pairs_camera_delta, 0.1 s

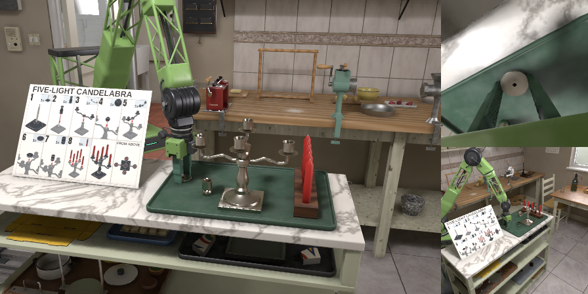R -116 98 1194, -1 94 34, 40 -31 86, 48. Base. Camera 511, 1 -94 -34

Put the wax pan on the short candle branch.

position x=+0 y=-12 z=-4 grip=-6 | base forward=+0 left=+0 turn_left=+0.0
